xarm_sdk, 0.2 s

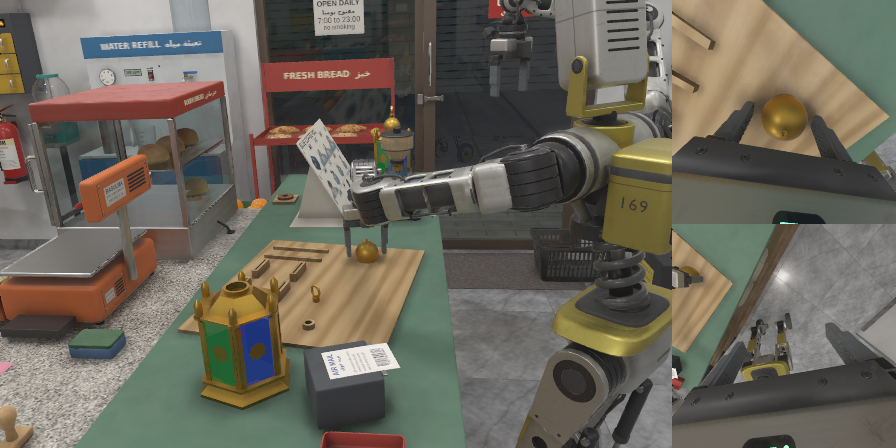R 388 -217 416, 0 0 -100, 0 -100 0, 110. L 556 131 36, 0 0 -100, -57 -82 0, 80. Base. Camera -445 1040 603, 73 -59 -34, -64 -76 -5
right.set_servo_cartesian([388.2, -216.9, 415.7, -179.9, 0.0, -0.1])
right.set_gripper_position(850)
left.set_servo_cartesian([556.5, 131.5, 35.9, 179.9, 0.0, -34.6])
left.set_gripper_position(621)
base.move(0.0, 0.0, 0.0)

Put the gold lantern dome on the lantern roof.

left.set_servo_cartesian([556.2, 131.5, 32.7, 179.9, 0.0, -34.7])
